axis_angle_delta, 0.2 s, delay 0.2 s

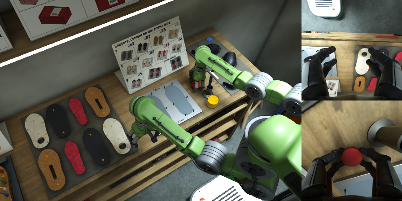R 625 -68 14, 0 0 -100, -93 36 0, 34, tips 19 -25 146, 18 25 146, -18 26 146, -18 -25 146. L 426 388 183, 1 0 -100, 0 100 0, 81, tips 18 49 147, 18 -48 147, -18 -48 147, -18 48 147. Base. Camera 9 599 1192, 47 -28 -84, -52 -86 0

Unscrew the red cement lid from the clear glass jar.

right position: 0.0 0.0 -0.1; rotation: -0.68 0.65 0.33 0.1; gripper: 4.1; thumb: 0.0 -0.4 0.0; index: 0.0 0.4 0.0; middle: 0.0 0.4 0.0; ring: 0.0 -0.4 0.0
left position: 0.0 0.0 0.0; gripper: 9.8; thumb: 0.0 0.8 0.0; index: 0.0 -0.9 0.0; middle: 0.0 -0.8 0.0; ring: 0.0 0.8 0.0
base: 0.0 0.0 0.0
